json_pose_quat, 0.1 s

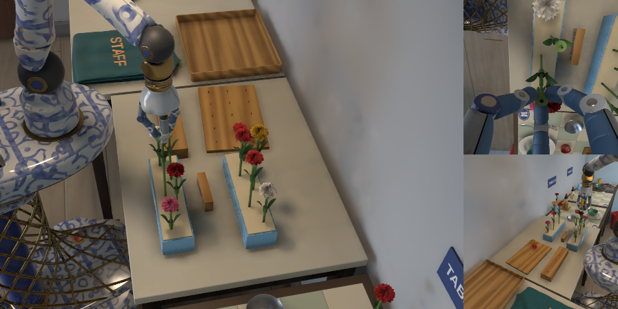R 232 -308 287, 0 0 -100, 70 -71 0, 11, tips 0 -13 146, 13 7 146, -11 7 147. Base. Camera -184 -1195 1225, 40 57 -72, 84 -54 4
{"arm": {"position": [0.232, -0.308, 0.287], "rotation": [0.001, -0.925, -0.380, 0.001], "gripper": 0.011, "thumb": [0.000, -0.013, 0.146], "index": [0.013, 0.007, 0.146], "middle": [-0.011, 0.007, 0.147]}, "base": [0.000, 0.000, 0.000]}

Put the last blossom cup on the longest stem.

{"arm": {"position": [0.232, -0.309, 0.283], "gripper": 0.000, "thumb": [0.000, -0.010, 0.144], "index": [0.007, 0.004, 0.143], "middle": [-0.006, 0.005, 0.145]}}
